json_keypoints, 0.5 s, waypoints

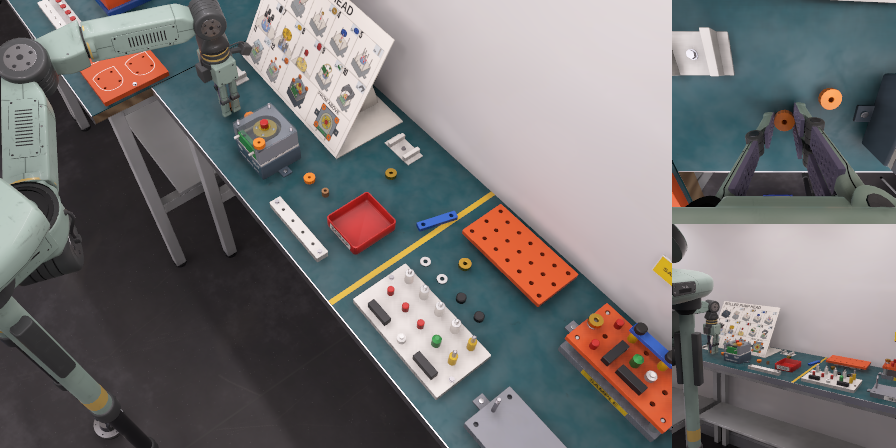R 776 83 29, 0 0 -100, -31 -95 0, 24. Base. Camera 48 -783 1144, 44 34 -83, 58 -82 -3
{"arm": {"points": [776.3, 83.3, 149.0, 783.0, 104.2, 29.0, 769.2, 62.4, 29.0]}, "base": [0.0, 0.0, 0.000]}

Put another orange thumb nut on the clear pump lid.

{"arm": {"points": [775.9, 77.4, 244.0, 768.4, 97.2, 124.0, 783.6, 57.7, 124.1]}, "base": [-0.1, -0.1, 0.000]}
